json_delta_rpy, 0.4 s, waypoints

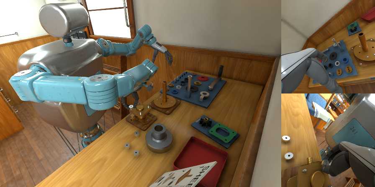R 354 -8 942, 0 1 -100, -95 -30 0, 16, tips 15 30 124, 24 61 125, 7 61 124. L 441 357 1041, 0 0 -100, -100 0 0, 96, tips 15 12 123, 21 -106 124, 4 -106 125. Base. Camera 630 -548 1397, -31 78 -54, 95 31 -9

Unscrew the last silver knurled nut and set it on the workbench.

{"right": {"position": {"x": 0.2, "y": -1.2, "z": 0.0}, "rotation": {"roll": -0.6, "pitch": -0.4, "yaw": 52.5}, "grip": 0.01, "thumb": {"thumb_x": 2.2, "thumb_y": 28.9, "thumb_z": -12.0}, "index": {"index_x": -2.4, "index_y": -14.4, "index_z": -5.7}, "middle": {"middle_x": -0.6, "middle_y": -12.8, "middle_z": -6.0}}, "left": {"position": {"x": -0.2, "y": -0.3, "z": 0.2}}, "base": {"forward": 0.1, "left": 0.1, "turn_left": 0.0}}
